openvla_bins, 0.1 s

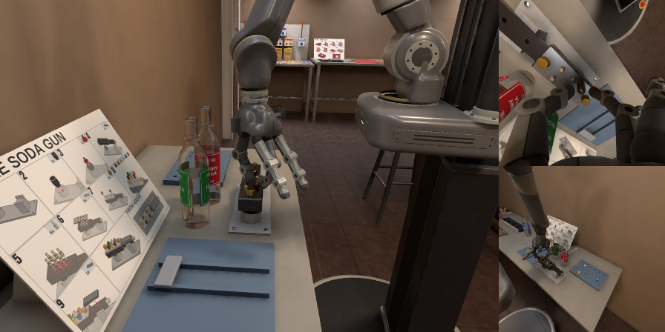R 18 27 789, 4 94 33, 67 22 -71, 25, tips 0 -25 176, 30 117 164, 0 23 178, -30 114 165. Base. Camera 451, 2 -92 -39

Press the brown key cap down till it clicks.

128 127 127 128 128 128 42 128 128 128 128 128 128 128 128 128 128 129 127 128 128 128
